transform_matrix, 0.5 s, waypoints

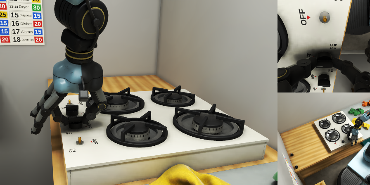R 391 -137 88, 8 31 -95, -93 37 4, 28, tips 0 -26 174, 30 96 176, 0 26 177, -30 101 175. Camera 110 -737 365, 60 74 -30, 78 -62 4
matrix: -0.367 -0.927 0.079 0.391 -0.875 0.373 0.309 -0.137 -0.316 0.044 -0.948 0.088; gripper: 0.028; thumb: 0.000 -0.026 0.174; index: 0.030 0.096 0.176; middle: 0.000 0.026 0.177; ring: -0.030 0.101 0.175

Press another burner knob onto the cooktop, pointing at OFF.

matrix: -0.372 -0.925 0.077 0.391 -0.874 0.376 0.308 -0.137 -0.314 0.047 -0.948 0.093; gripper: 0.013; thumb: 0.000 0.006 0.160; middle: 0.000 -0.024 0.150; ring: -0.030 0.108 0.169
